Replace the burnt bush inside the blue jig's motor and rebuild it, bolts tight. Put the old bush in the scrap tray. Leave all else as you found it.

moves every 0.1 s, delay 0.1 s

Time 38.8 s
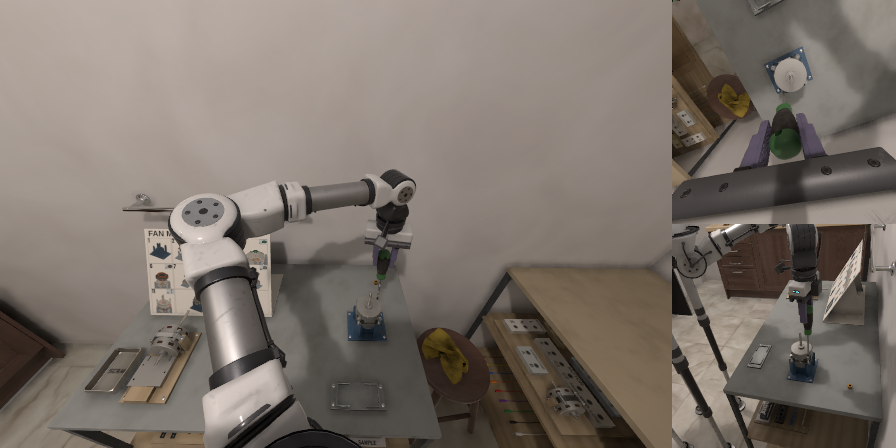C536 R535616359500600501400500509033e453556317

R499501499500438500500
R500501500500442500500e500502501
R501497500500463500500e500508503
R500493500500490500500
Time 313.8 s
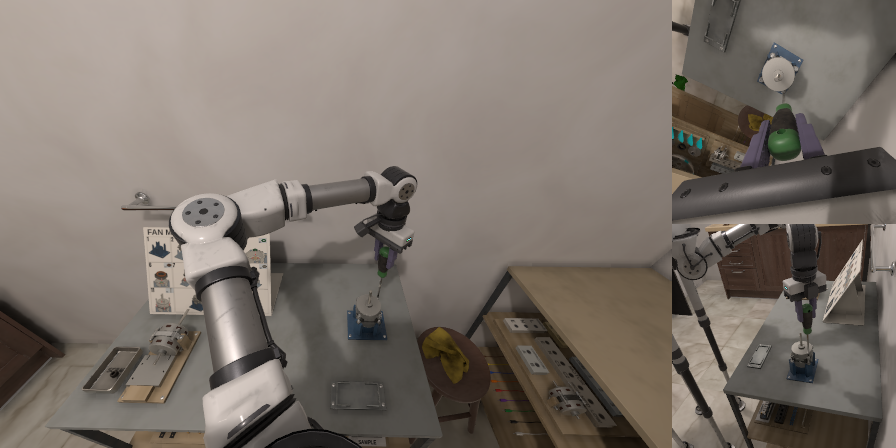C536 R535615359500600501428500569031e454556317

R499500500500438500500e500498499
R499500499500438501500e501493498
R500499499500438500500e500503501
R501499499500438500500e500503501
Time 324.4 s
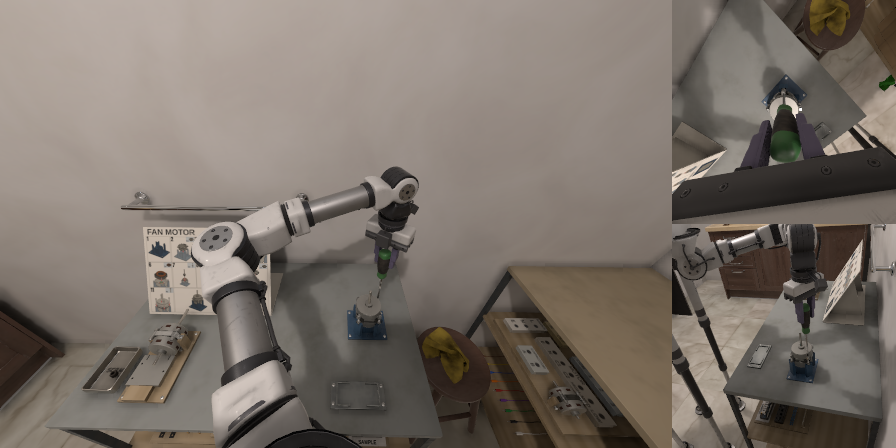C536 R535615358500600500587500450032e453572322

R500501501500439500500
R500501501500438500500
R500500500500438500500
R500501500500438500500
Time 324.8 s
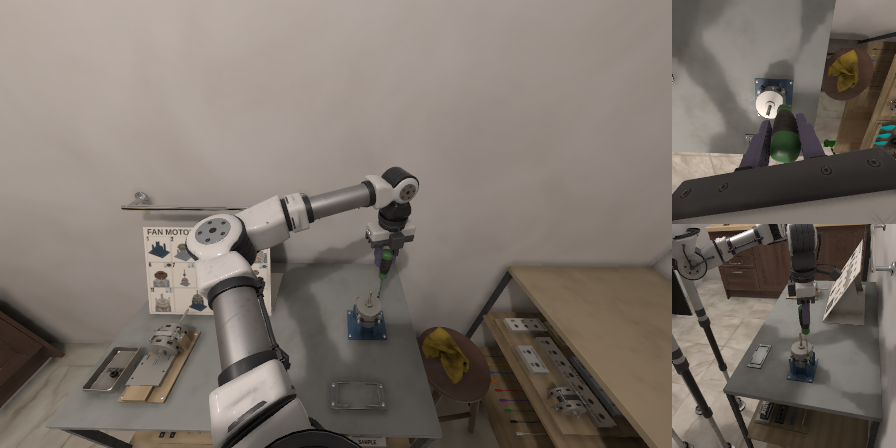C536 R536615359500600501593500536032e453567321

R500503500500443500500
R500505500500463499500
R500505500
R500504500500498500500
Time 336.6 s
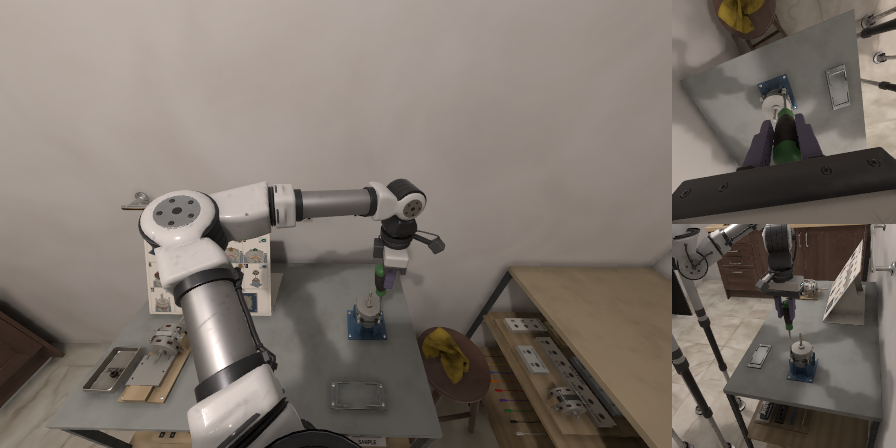C536 R535615343500600501494501400029e449552312

R500504500
hold
hold
R500502500500525500500e497513504
R500502500500550500500
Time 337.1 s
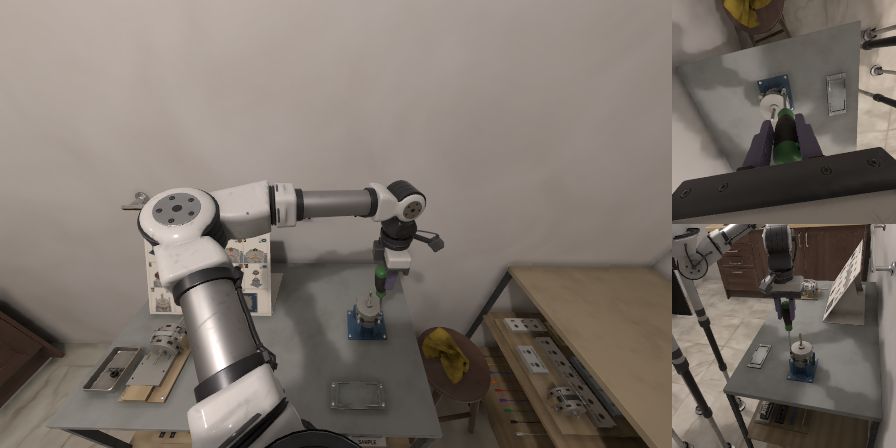C536 R535616343500600501499501400029e449551312

R500501500500562500500
R500501500500563499500
R500501500500563499500
R499501500500562499500
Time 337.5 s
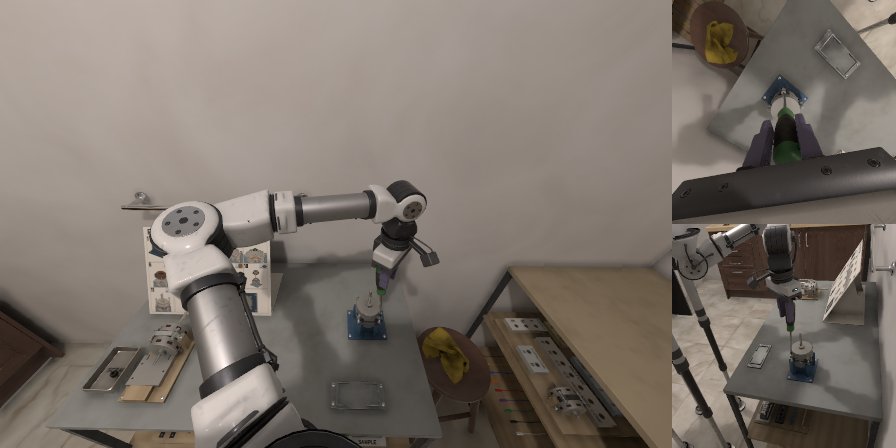C536 R535616343500600501428500430029e448559315

R499501500500562500500
R500501500500562500500
R500501500500563500500e499520505
R499501500500563500500
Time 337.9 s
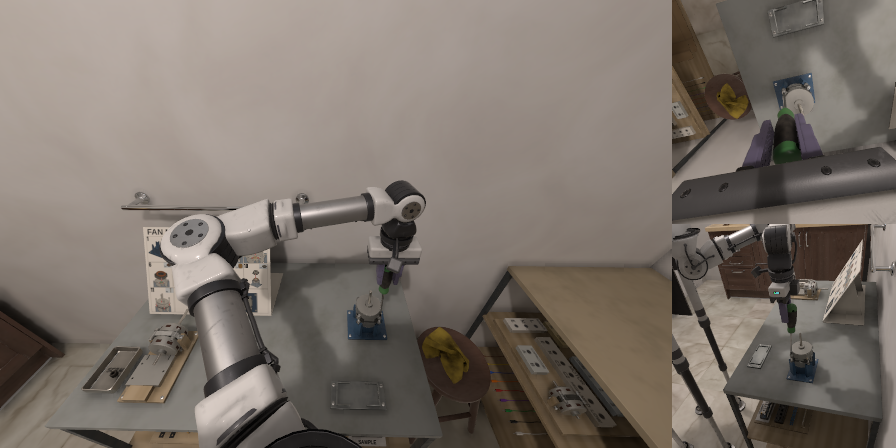C536 R534616343500600501401500512029e447565317

R499501501500562500500
R500501501500562500500
R500501501500562500500e500500500
R500501501500562500500
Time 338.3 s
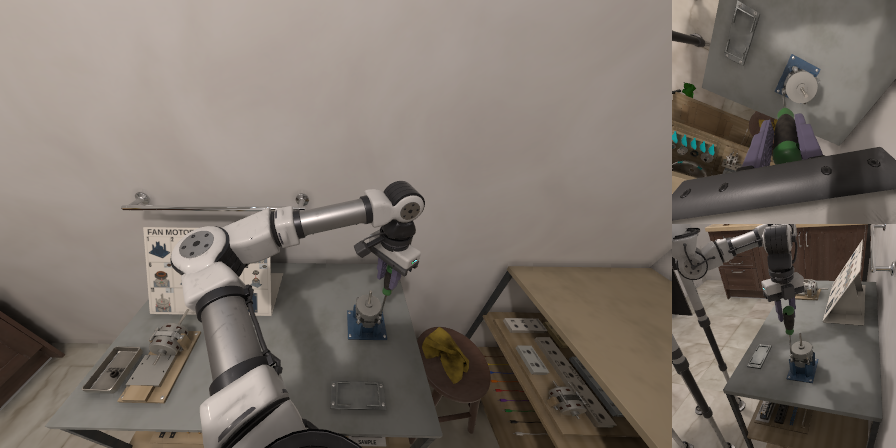C536 R534616343501600501449500586029e448572318

R500501501500562500500
R500501501501562500500e501503501
R500501501501562500500e499492498
R500501501501562500500
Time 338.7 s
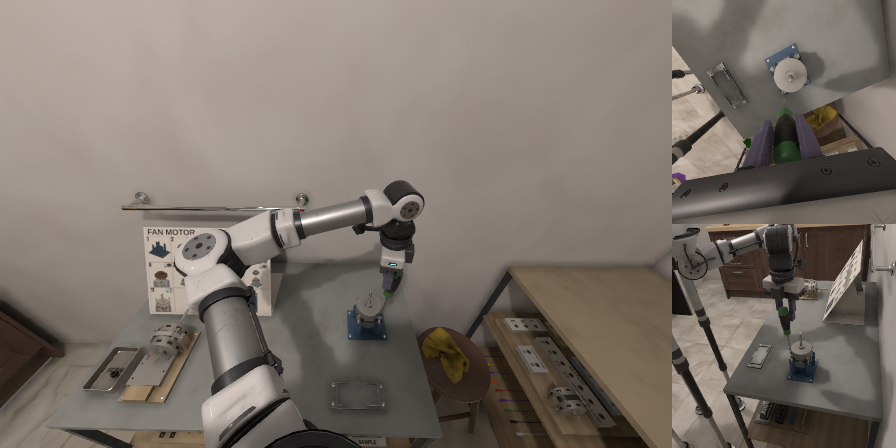C536 R534616343501600500535500594029e448573318

R501501501501562500500
R501501500500562500500e501497500
R501501500500562500500e500494499
R500500500500557500500
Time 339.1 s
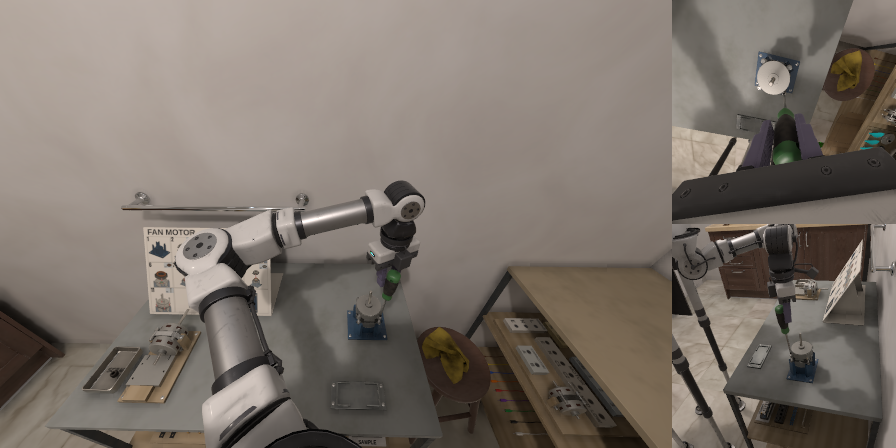C536 R535616343500600500595500531029e448572318

R500497500500537500500
R500493501500510500500
R500493500501477500500
R500496500500452500500
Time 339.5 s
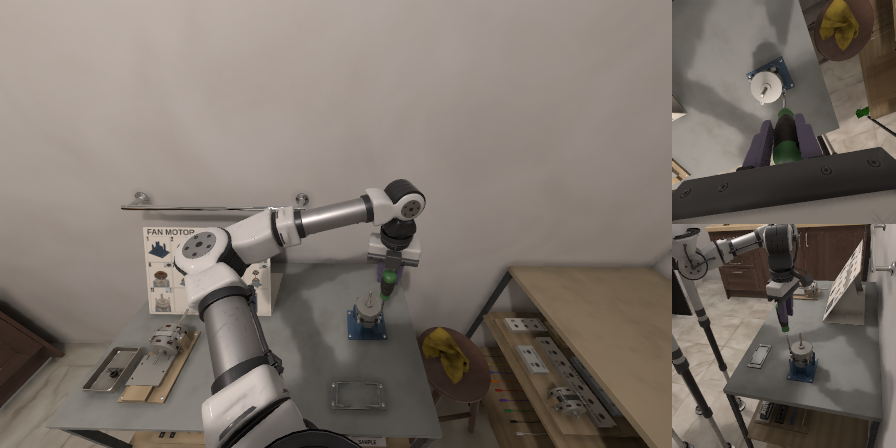C536 R535615343501600500598499479029e448572318

R499500500500441500500
R499500500500439500500
R499500500500438500500
R500499500500438500500
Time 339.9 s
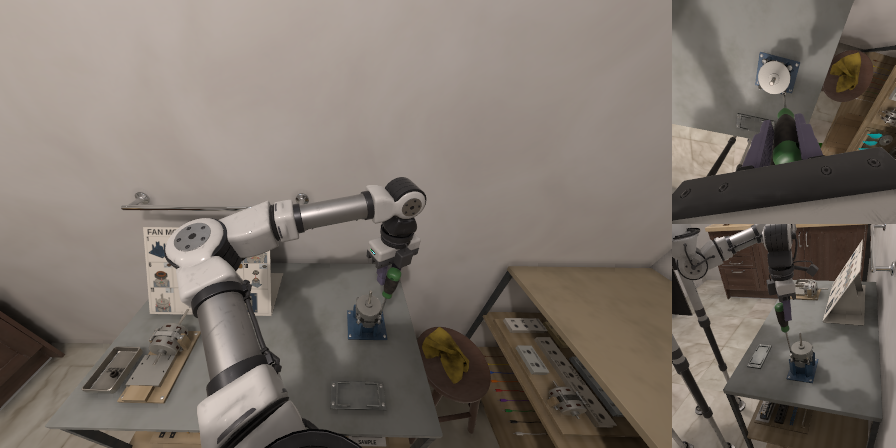C536 R534614343500600501585499552029e448566317

R500500500500438500500e500490497
R499500500500438500500
R499500499500438499500
R499499499500438500500
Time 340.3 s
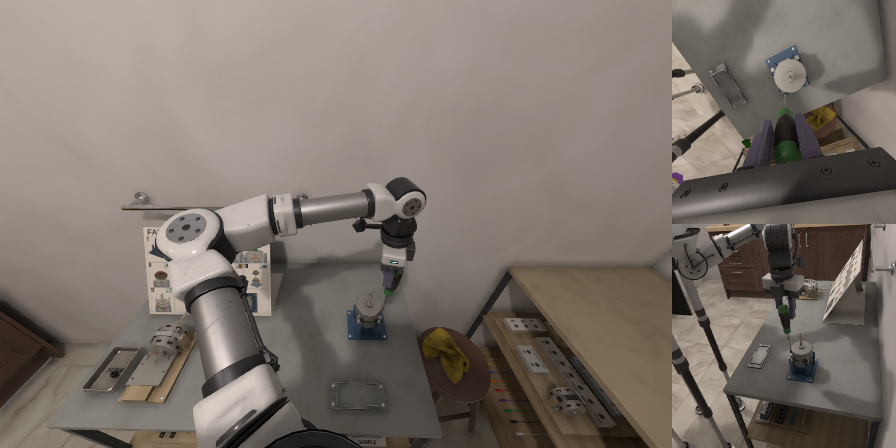C536 R534614343500600501512499599029e448560315

R500500499500438500500e501491497
R501500500500438500500e500500500
R500500500500438500500e499499499
R500500499500438500500e501502501
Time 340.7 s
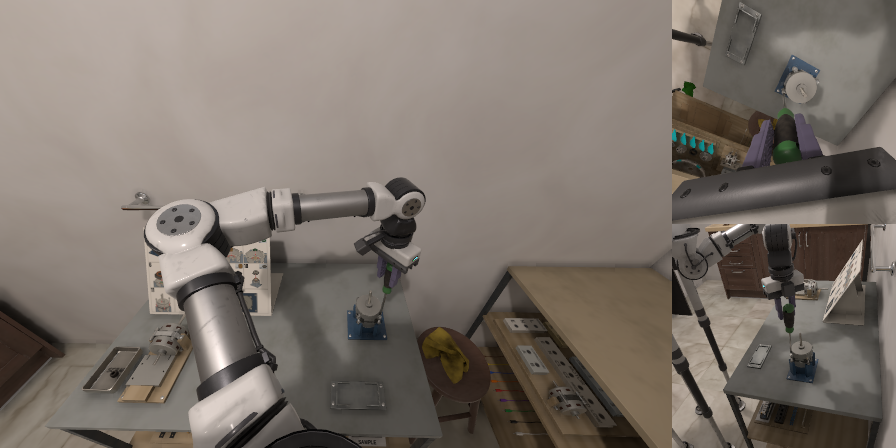C536 R534614343501600501430500571029e448556314

R501500499500438500500e501498500
R501500500500438500500e501496499
R500499500500438500500e501502501
R500500500500438500500e500503501
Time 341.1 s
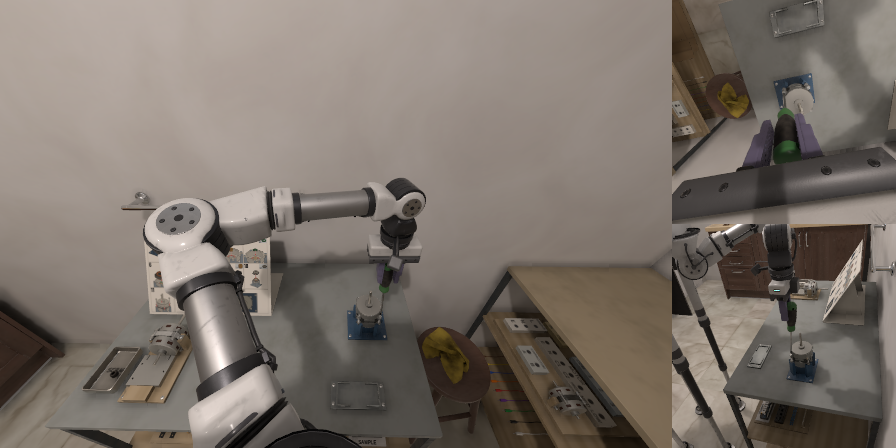C536 R534614343501600501401501489029e448555313

R501500500500438501500e500501501
R501500500500438501500e500501501
R501501500500438500500
R500503500500442500500
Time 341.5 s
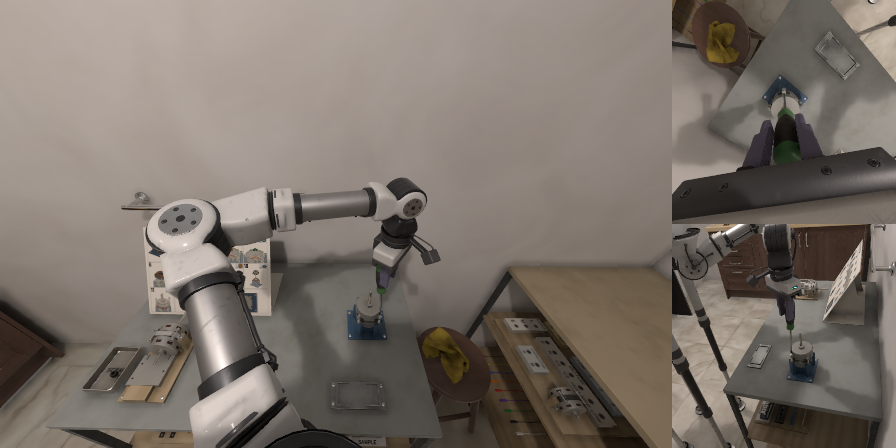C536 R535614343500600501447501415029e448556314

R499505500500463500500
R500505500500486500500
hold
hold
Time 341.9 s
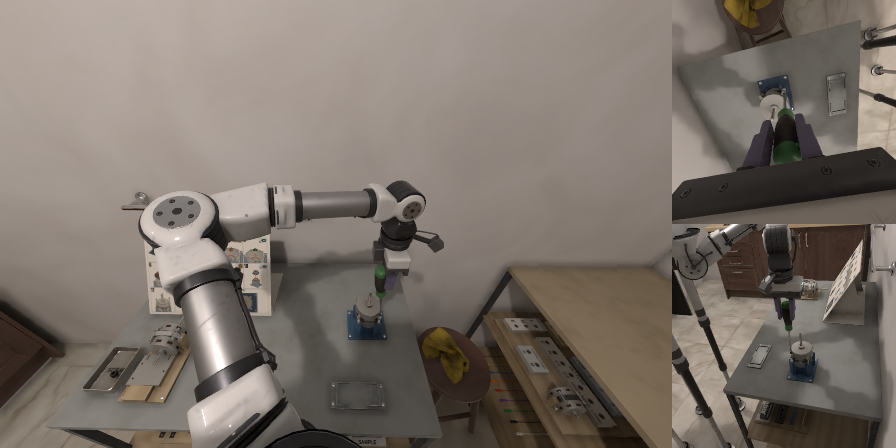C536 R535616343501600501499501400029e449552313

hold
R500502500500525500500e497513504
R500502500500550500500
R500501500500562500500
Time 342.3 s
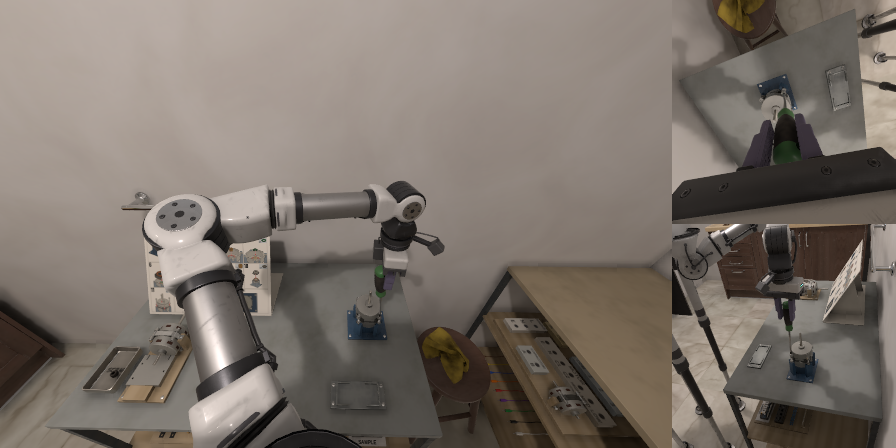C536 R535616343500600501476501403029e448554313

R500501500500563500500
R500501500500563499500
R499501500500562499500
R499501500500562499500e499521505
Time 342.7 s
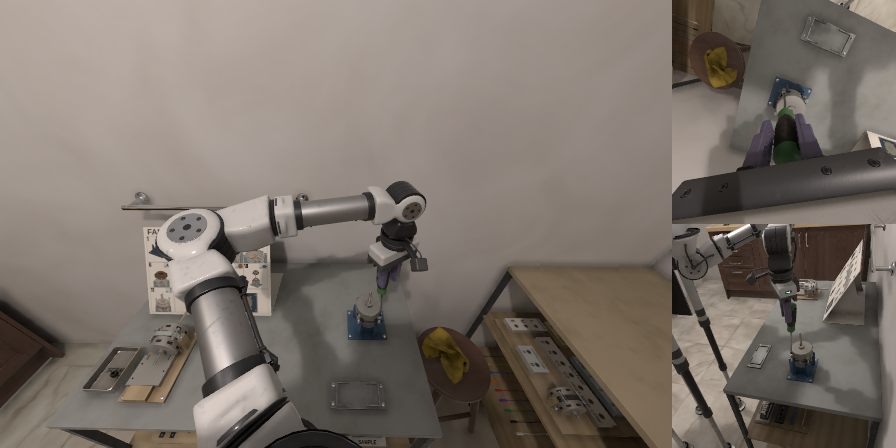C536 R535616343500600501409501458029e448561316

R500501500500563500500
R500501500500563500500
R499501501500562500500
R499501501500562500500
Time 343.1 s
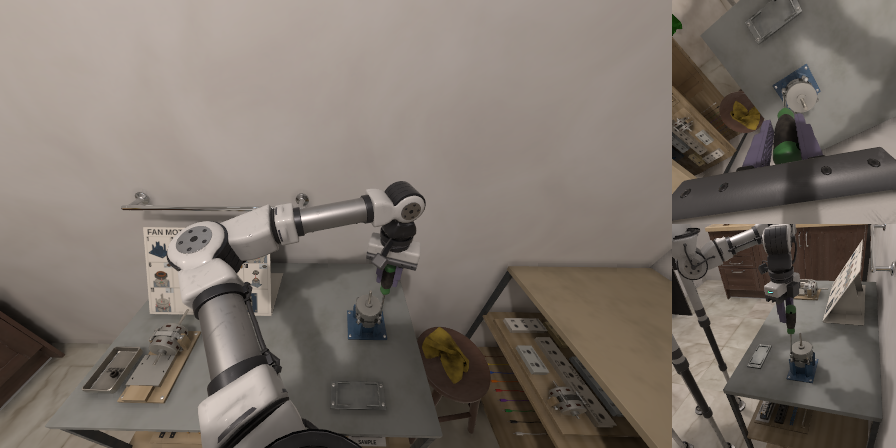C536 R534616343501600501411500545029e447569317

R500501501500562500500
R500501501500562500500e501498500
R500501501500562500500
R500501501501562500500
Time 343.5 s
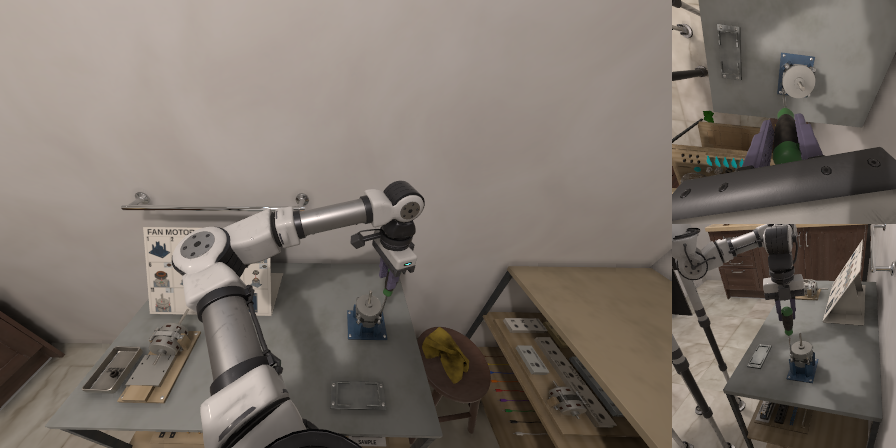C536 R534616343501600500479500598029e448572318

R500501501501562500500e499497499
R500501501501562500500e501493499
R500501501501562500500
R501501501500563500500
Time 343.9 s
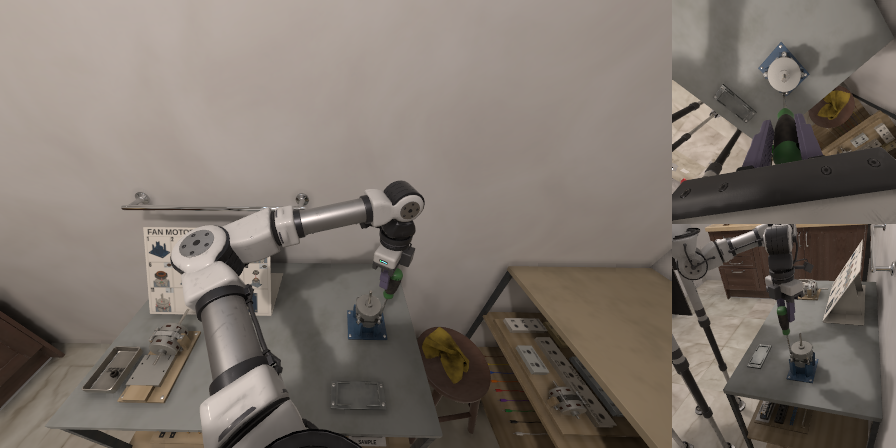C536 R534616343501600500563499577029e448571318

R501501501500562500500e501496500
R501501500500562500500
R500500499501558500500
R500496500500537500500
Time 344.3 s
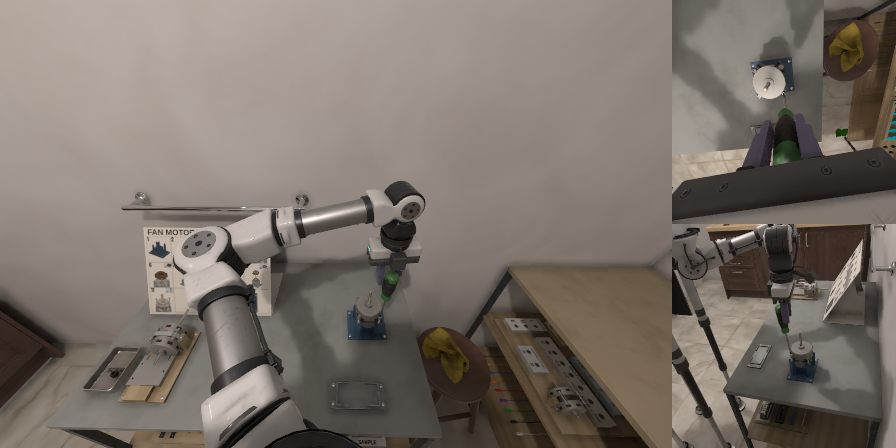C536 R535616344500600501600500499029e448572319

R500493500500510500500
R500493500500477500500
R500497500500452500500
R499500501500440500500
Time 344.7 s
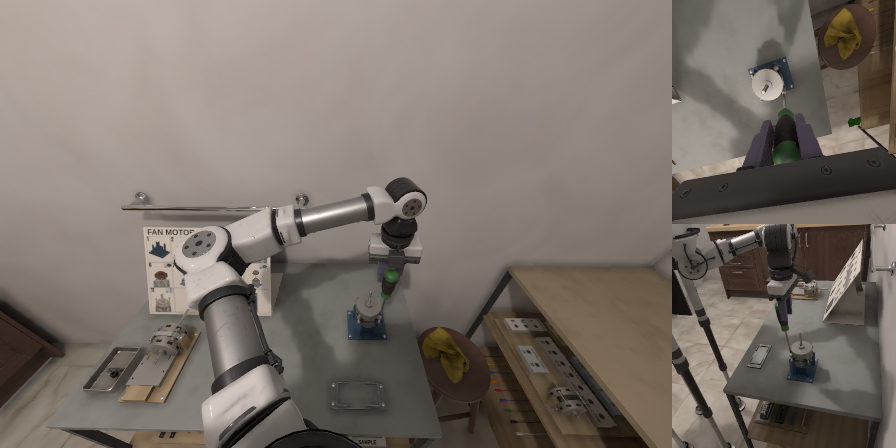C536 R535614343500600501600500500029e448572319

R499500500500439500500
R499500499500439500500
R500500500500438500500
R500500500500438500500
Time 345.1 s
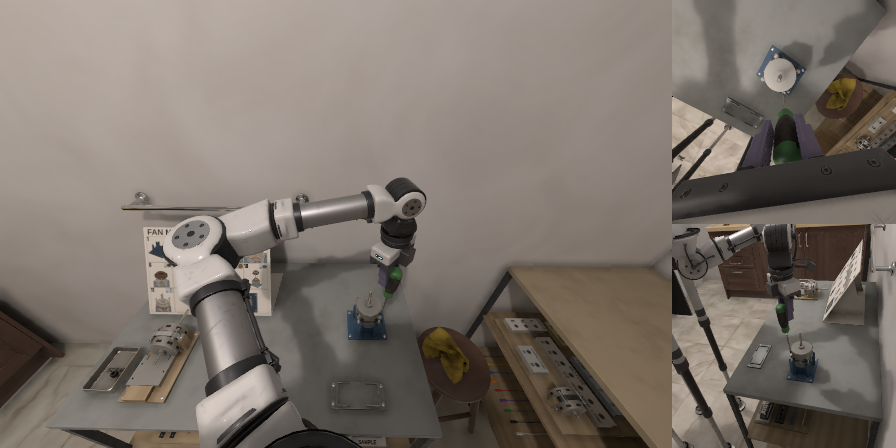C536 R534615343500600501563499578029e448565317

R499500500500438500500e499490496
R499499499500438500500
R500499499500438500500
R500500500500438500500
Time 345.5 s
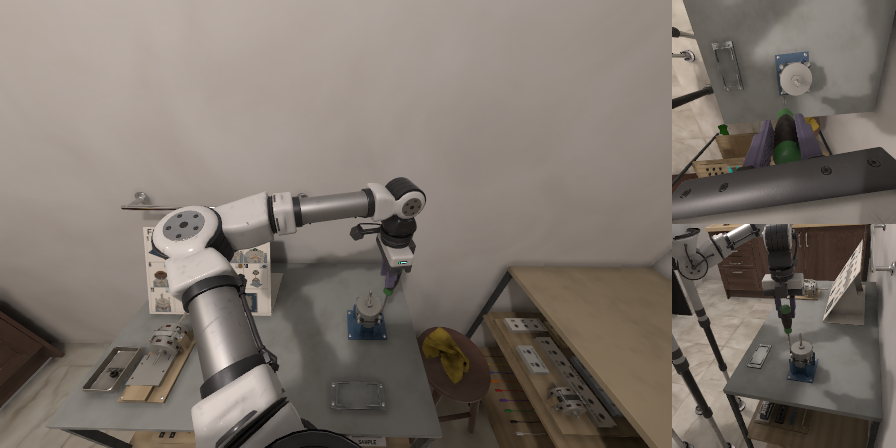C536 R534614343500600500478500598029e448560315

R500500500500438500500e499496498
R500500500500438500500e499501500
R501500499500438500500e500503501
R500500499500438501500e500500500
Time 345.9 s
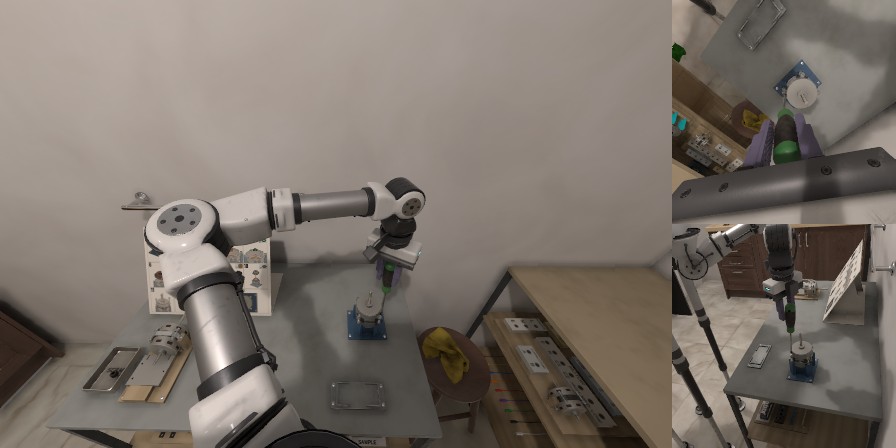C536 R534614343501600500410501544029e448556313

R500500499500438501500e500497499
R500500500501438500500e500495498
R501500500501438500500e500503501
R501500500500438500500
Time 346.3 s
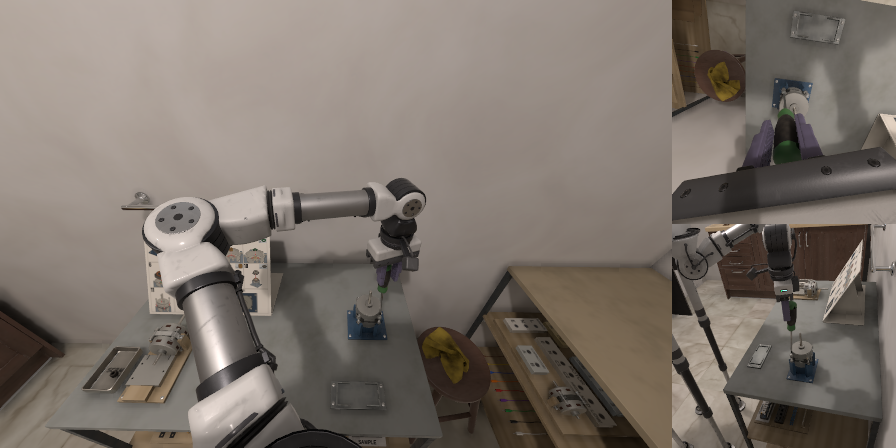C536 R534614343501600501406501467029e448555313

R501500500499438500500e502499501
R500501501500438500500e501501501
R500503500500443500500
R500505500500463501500
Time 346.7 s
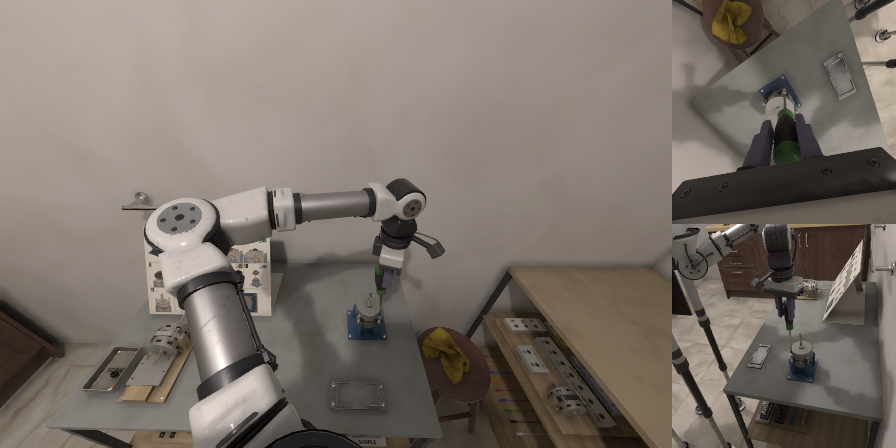C536 R535615343501600501477501403029e448555314

R500504500
R500503500500498500500
hold
hold
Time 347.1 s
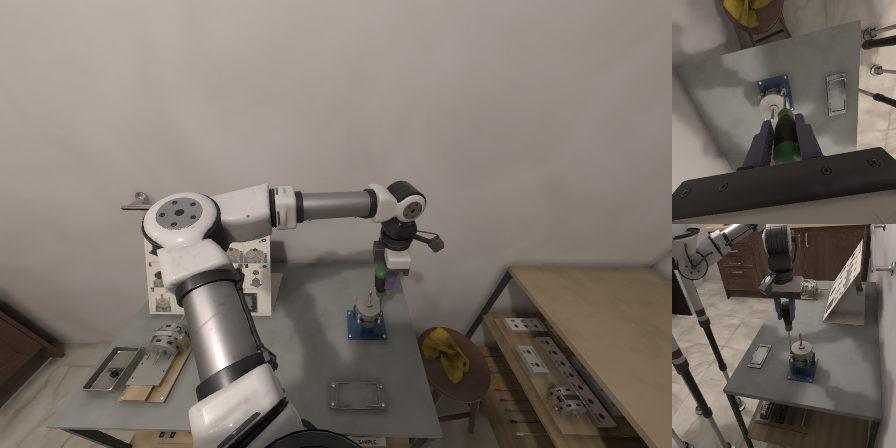C536 R535616343500600500499500400029e449553313

hold
R500502500500525500500
R500502500500550500500e498520507
R500501500500561500500
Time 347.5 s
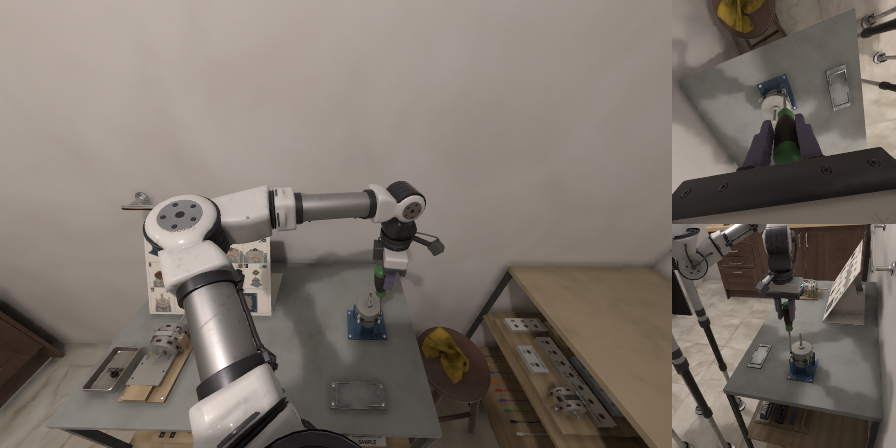C536 R535616343500600500476501403029e448554313

R500501500500562499500
R499501500500563499500
R500501500500563499500
R500501500500563500500
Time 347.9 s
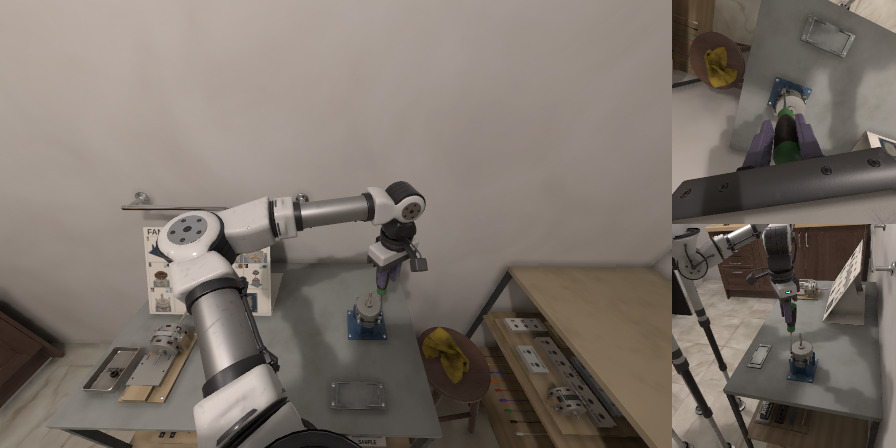C536 R534616343500600501409501458029e447562316

R500501500500563500500
R499501500500562499500e500519504
R499501501500562499500
R500501501500563500500
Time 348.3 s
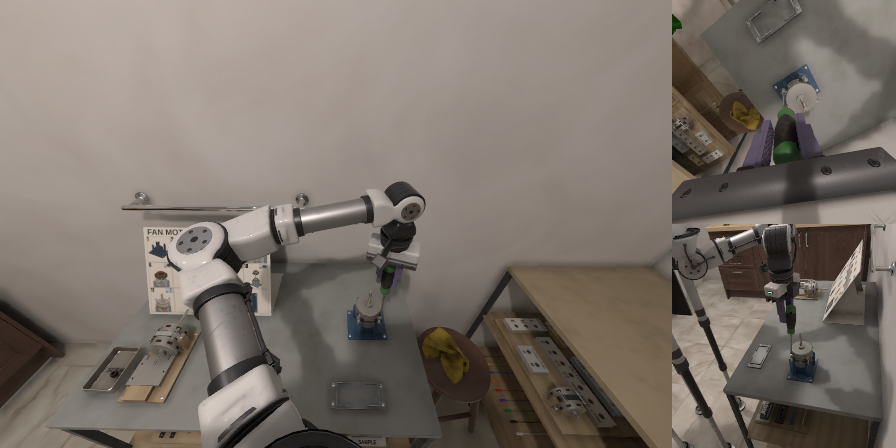C536 R534616343501600501410500544029e447569317

R500501501500563500500e501504501
R500501500500562500500e500496499
R500501500500562500500
R500501500500562501500
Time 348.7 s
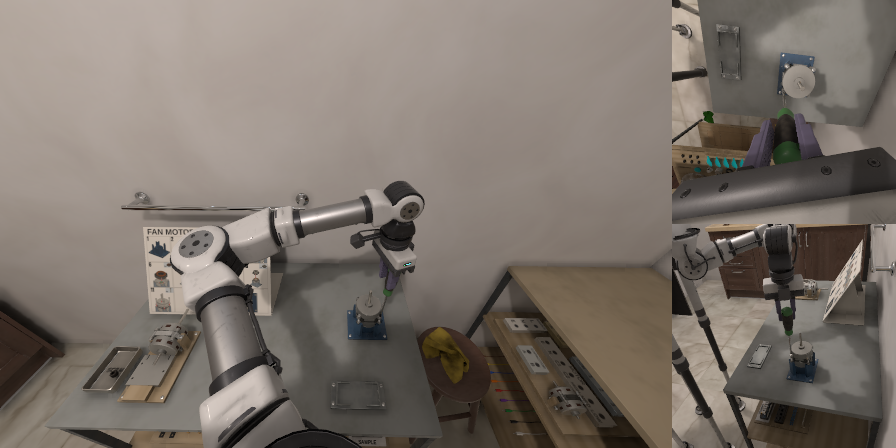C536 R534616343501600501479499598029e447571318

R500501501500562501500e500497500
R500501501500562500500
R500501501500562500500
R501501501500562500500e499501500
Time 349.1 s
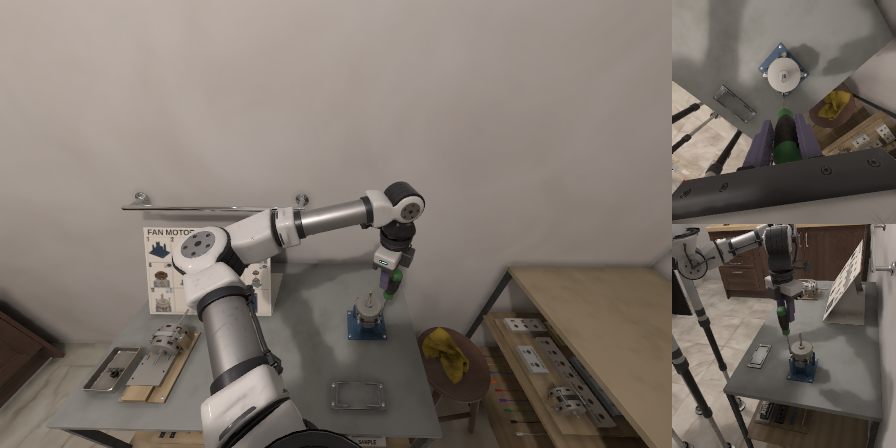C536 R534617344500600501564499577029e448572318

R501501500500562500500e499492498
R500501500500561500500
R500500500500558500500
R500497500500537500500e502500501
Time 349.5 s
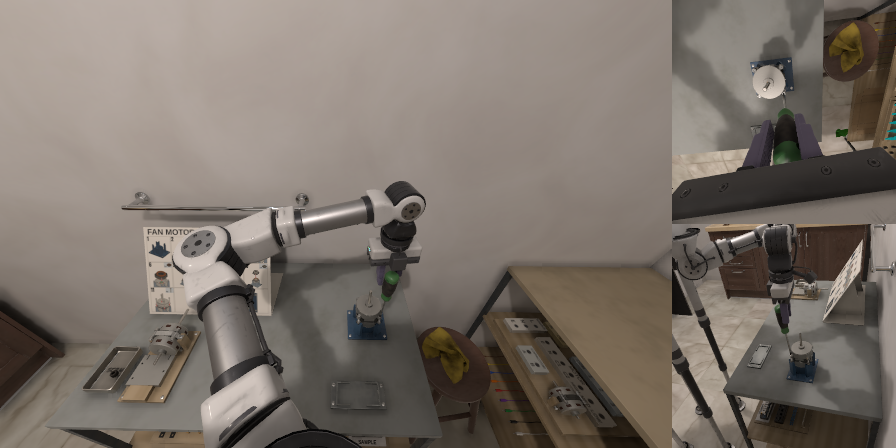C536 R535616343500600501600500499029e448572318

R500493500500510500500e500484497
R500493500500477500500e499474494
R500497500500452500500e498476493
R499499501500440500500
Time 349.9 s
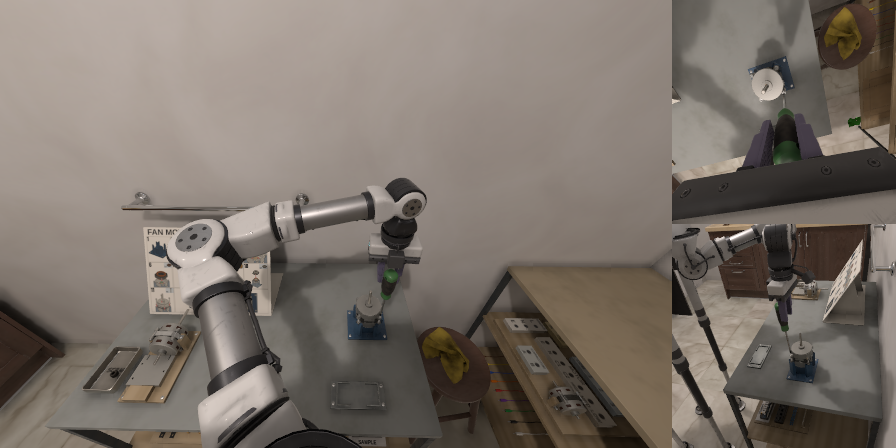C536 R535615343500600501600500500029e448568318

R499500500500439500500e498487495
R499500500500438500500e499492497
R500500500500438500500
R500500500500438500500
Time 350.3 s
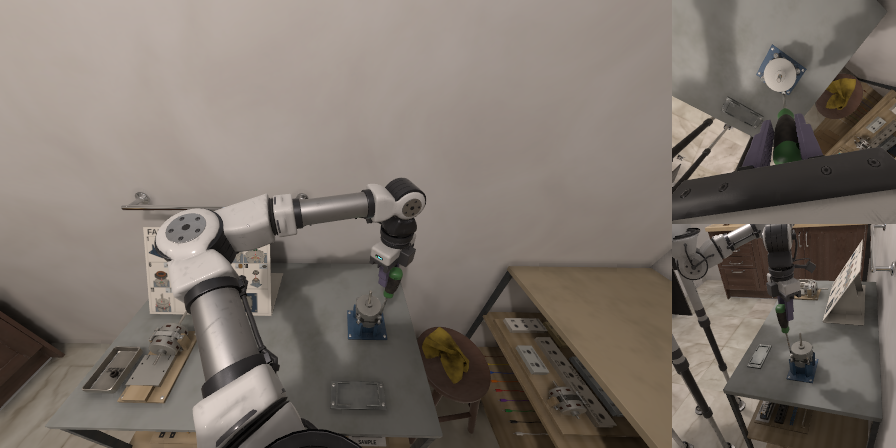C536 R534615343500600501563499578029e448561315

R499499500500438500500
R499499499500438500500e499494497
R500500499500438500500e498500499
R500501499500439500500e500501500
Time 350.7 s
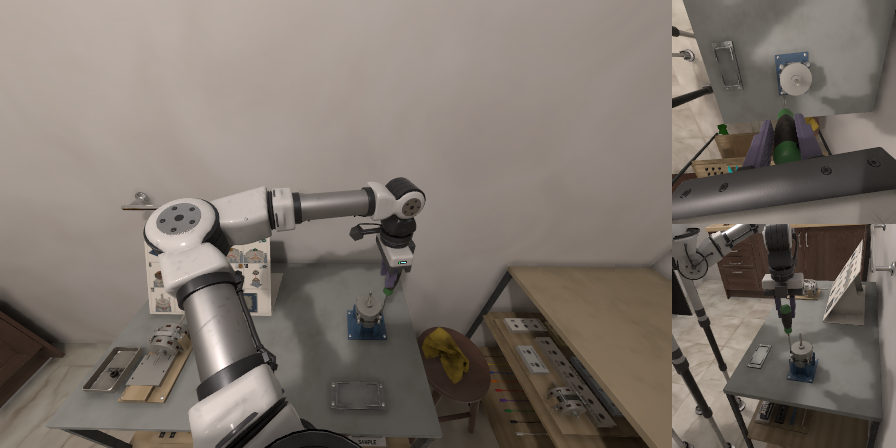C536 R534614343501600501478500598029e448556314

R500500500500439500500e500500500
R500499500500438500500e500497499
R500500500500438500500e500500500
R500500499500438500500e501498499
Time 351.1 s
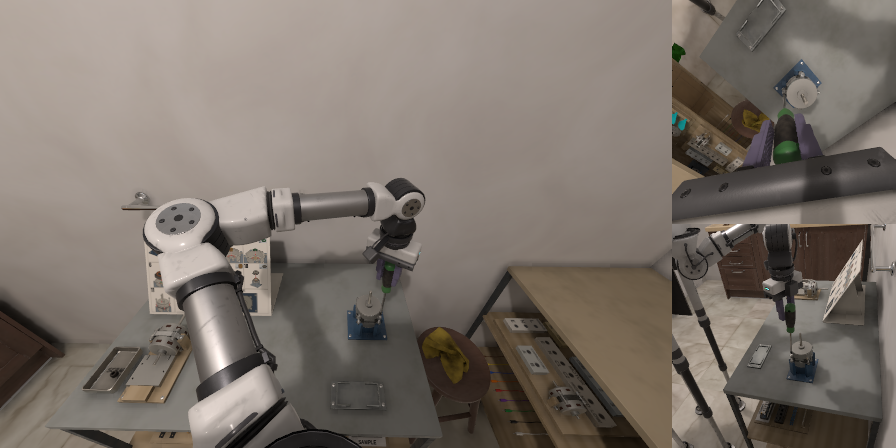C536 R534615343501600500410500544029e448555313

R501500499500438500500e501497499
R501499500500438501500e501502502
R501500500500438501500e501502502
R501500500500438500500e500505502
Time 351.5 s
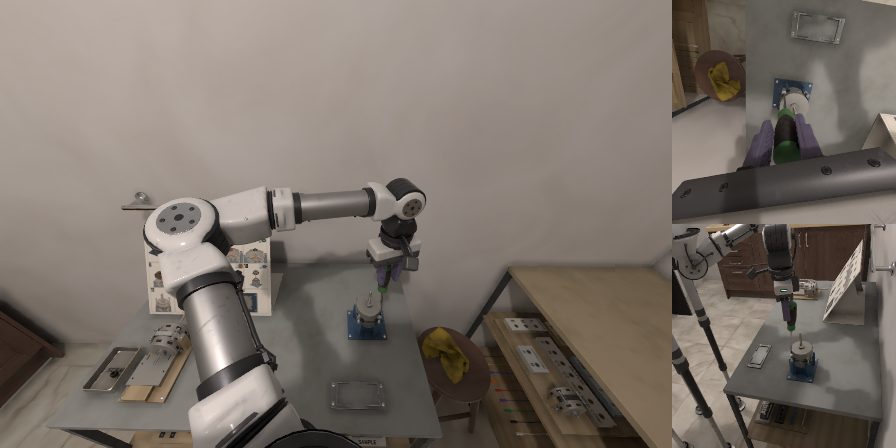C536 R535615343501600501410501457029e448555313

R500500500500438500500e500503501
R500502500500438500500
R500504500500442500500
R500504500500463500500
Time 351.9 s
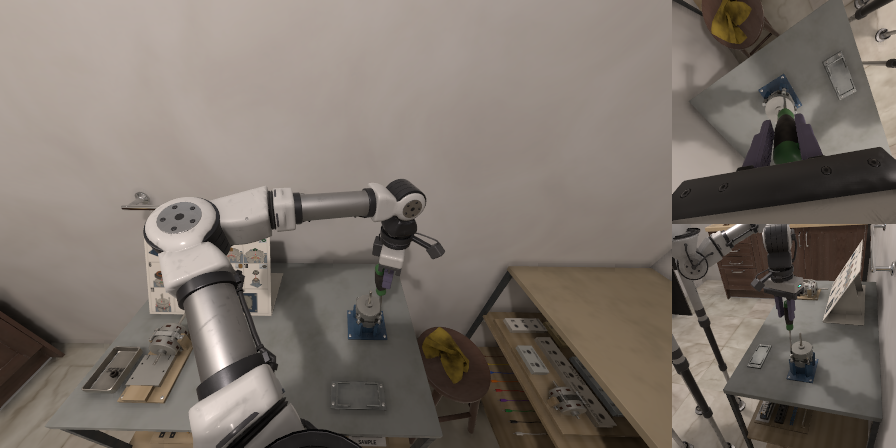C536 R535615343501600501477501403029e448555313

R500504500500486500500
hold
hold
R500502500500525500500
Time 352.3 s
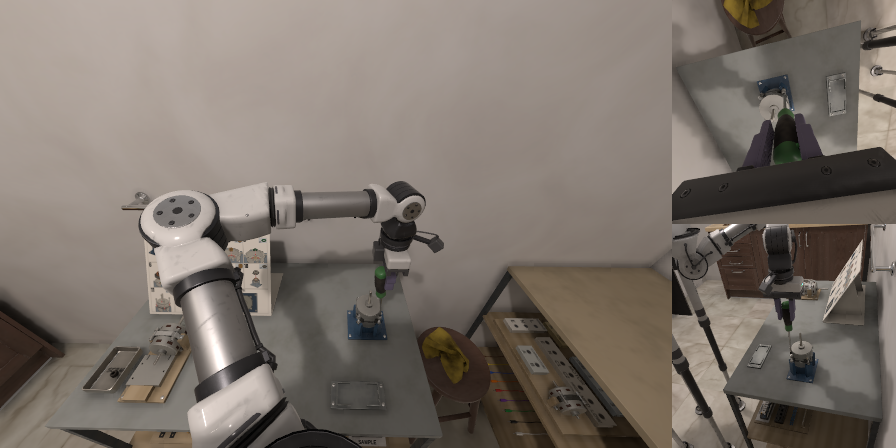C536 R535616343501600501499501400029e449552312

R500502500500550500500e496519506
R500501500500561500500
R500501500500562500500
R500501500500563500500
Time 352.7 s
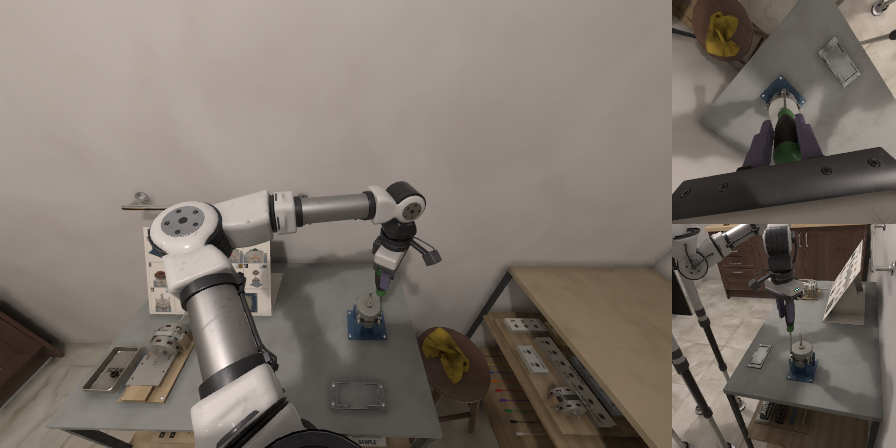C536 R535616343500600500437500422029e448557314

R500501500500563499500
R499501500500563499500e497520504
R499501500500563499500
R500501500500563500500
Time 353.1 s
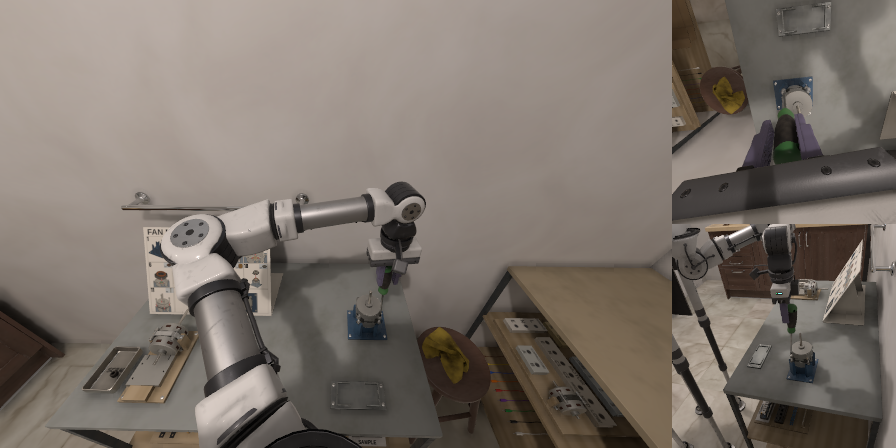C536 R534616343500600501400500501029e447565316

R500501500500563500500
R500501501500562500500
R500501501500562500500
R500501501500562500500e499502500
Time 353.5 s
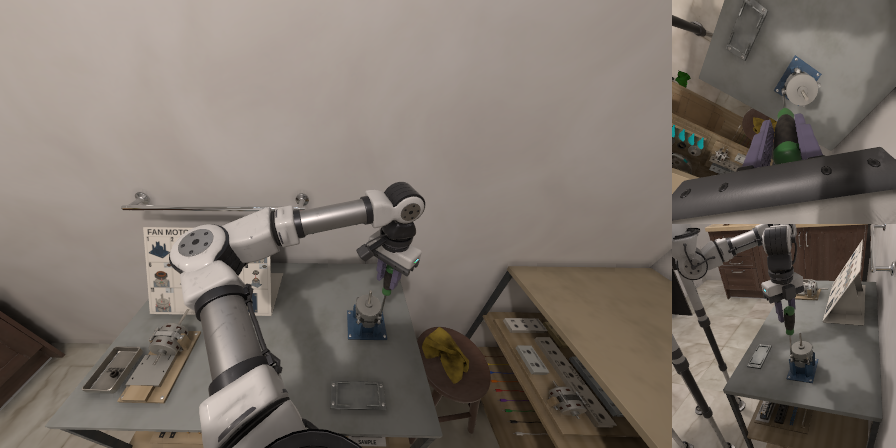C536 R534617343500600501439500579029e447571318

R500501501500562500500
R500501501500562500500
R500501501500562500500e501503501
R500501501500562500500e501493499
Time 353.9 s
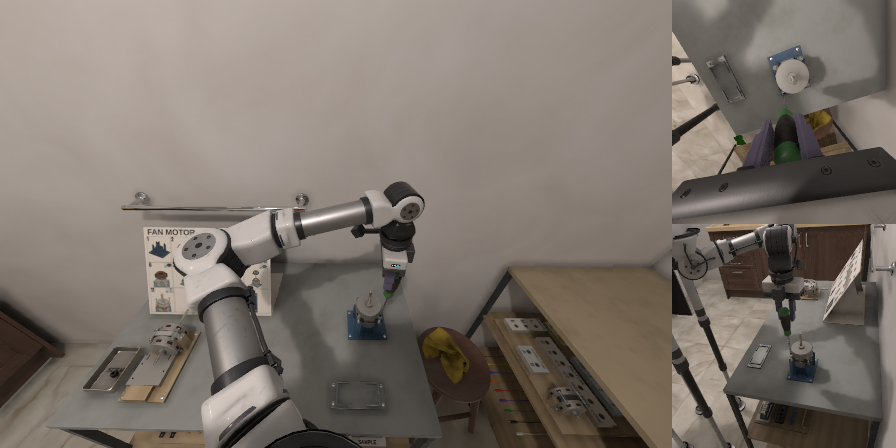C536 R534617343501600500524499597029e448573318

R500501500501562500500
R501501500501562500500
R501501501500562500500e501501501
R501501501500562500500e500493499
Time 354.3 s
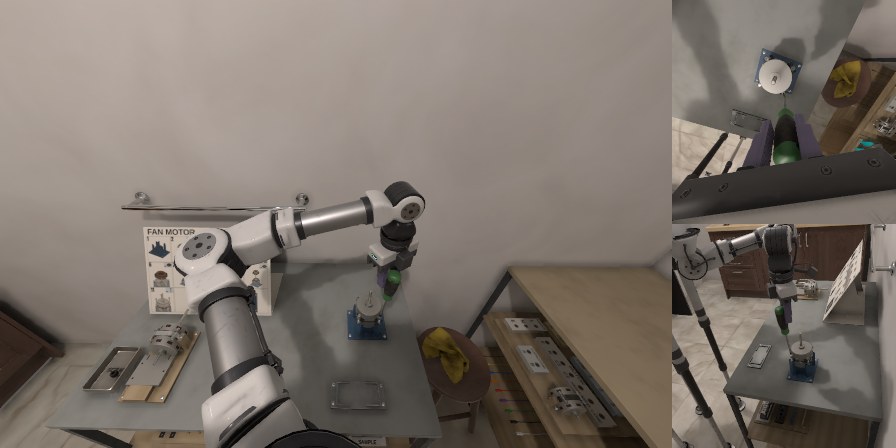C536 R535616343500600501591499542029e448573319

R500500500500558500500
R500497500500537500500
R500493500500510500500
R500493500500477500500
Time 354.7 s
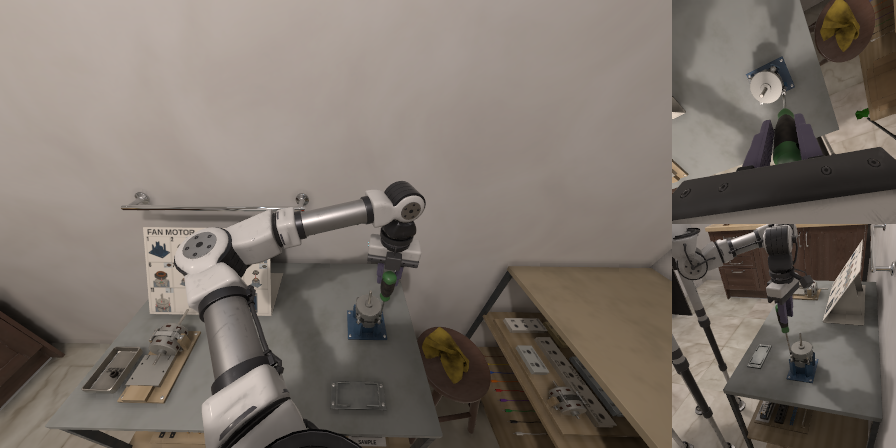C536 R535616343501600500597499478029e448573318

R500496500500453500500
R499499500500441500500
R499500500500438500500
R500500500500438500500
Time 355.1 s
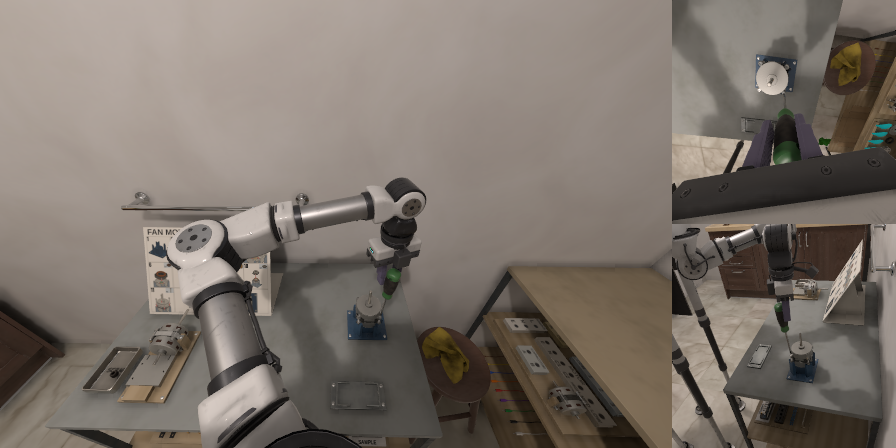C536 R535615343501600501590499543029e448568317

R500500500500438500500
R499500500500438500500e499490496
R499500500500438500500
R499500499500438500500
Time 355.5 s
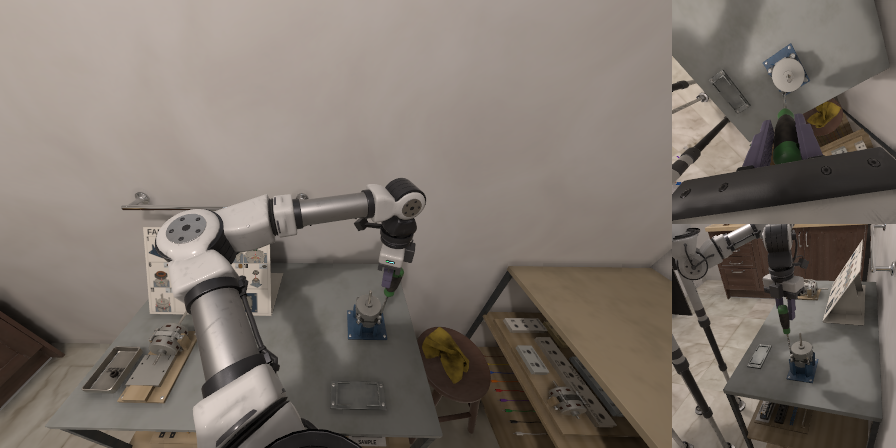C536 R534615343501600501523499597029e448561316

R500499499500438500500e502483495
R500499499500438500500
R500500500500438500500e500498499
R500500500500438500500
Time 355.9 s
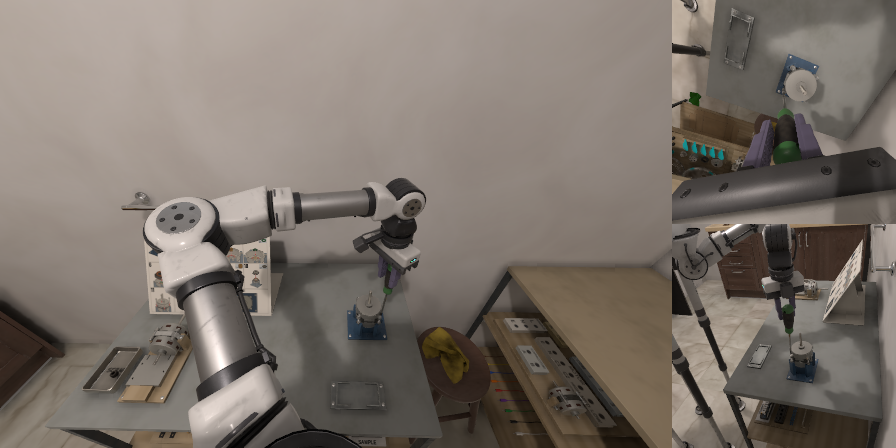C536 R534615343500600501438500578029e448555313

R501500500500438500500e499505502
R500499499500438500500e501501501
R501501499500438500500e500499500
R500500500500438501500e501499500
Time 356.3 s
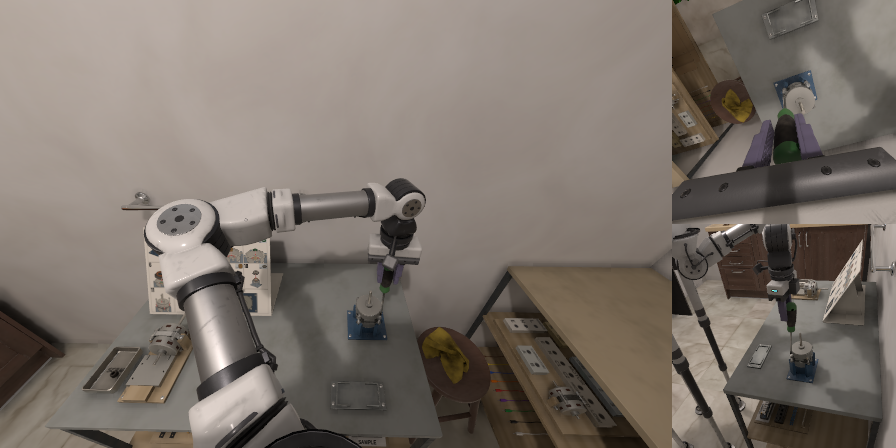C536 R534615343501600500400501500029e448556314

R501500500500439501500e501503502
R501500500500438500500e501499500
R500500500500438500500e499501500
R500501500500438500500e500497499
